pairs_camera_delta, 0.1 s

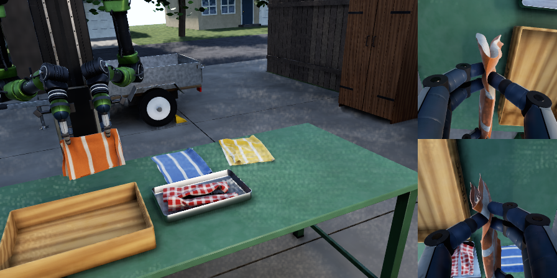R -504 6 1126, 5 92 38, -38 -34 86, 0, tips 0 -6 142, 12 9 145, -12 8 145. L -377 -22 1171, 5 92 38, 38 34 -86, 0, tips 0 8 142, 12 -10 145, -12 -10 145. Base. Camera 673, -5 -92 -39

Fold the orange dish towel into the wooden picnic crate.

R: position x=+0 y=-1 z=+0 thumb thumb_x=+0 thumb_y=+9 thumb_z=-4 index index_x=+0 index_y=-9 index_z=-3 middle middle_x=+0 middle_y=-8 middle_z=-3 | L: position x=+0 y=+0 z=+0 grip=-1 thumb thumb_x=+0 thumb_y=-8 thumb_z=-4 index index_x=+0 index_y=+7 index_z=-3 middle middle_x=+0 middle_y=+7 middle_z=-3 | base forward=+0 left=+0 turn_left=+0.0
